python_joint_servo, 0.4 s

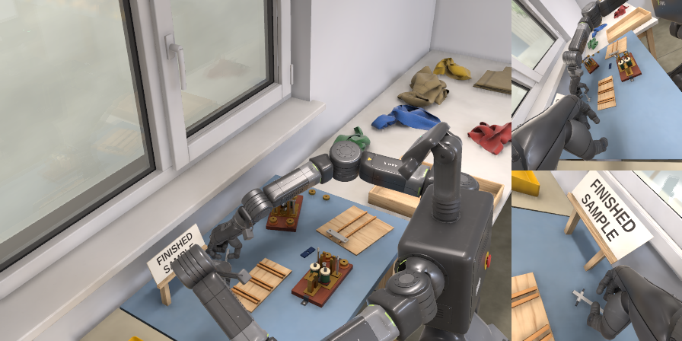R joints 103 -1 -104 62 75 -53 47, 619 116 32, 0 -1 -100, 91 42 0, 7, tips 17 31 106, 18 63 108, 6 44 74, -10 41 66, -21 39 59. L joints 79 66 -36 85 111 -104 -48, 448 381 191, 0 -1 -100, -26 97 -1, 17, tips 15 -24 124, 15 -69 126, 7 -43 74, -10 -40 66, -21 -40 59. Torso joints 217. Base. Camera -118 1156 1167, 43 -72 -54, -87 -49 -4
right.servo_j([1.799, -0.022, -1.812, 1.083, 1.318, -0.926, 0.827])
right.gripper.move(0.007)
right.move_thumb(0.017, 0.031, 0.106)
right.move_index(0.018, 0.063, 0.108)
right.move_middle(0.006, 0.044, 0.074)
right.move_ring(-0.010, 0.041, 0.066)
right.move_little(-0.021, 0.039, 0.059)
left.servo_j([1.375, 1.144, -0.631, 1.487, 1.940, -1.821, -0.840])
left.gripper.move(0.017)
left.move_thumb(0.015, -0.024, 0.124)
left.move_index(0.015, -0.069, 0.126)
left.move_middle(0.007, -0.043, 0.074)
left.move_ring(-0.010, -0.040, 0.066)
left.move_little(-0.021, -0.040, 0.059)
torso.move(0.217)
base.move(0.000, 0.000, 0.000)

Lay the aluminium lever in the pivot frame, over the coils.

right.servo_j([1.789, -0.023, -1.817, 1.082, 1.307, -0.918, 0.833])
right.move_index(0.017, 0.063, 0.108)
left.servo_j([1.377, 1.142, -0.631, 1.485, 1.939, -1.823, -0.840])
left.move_index(0.015, -0.068, 0.126)
left.move_middle(0.006, -0.043, 0.073)
left.move_ring(-0.010, -0.040, 0.065)
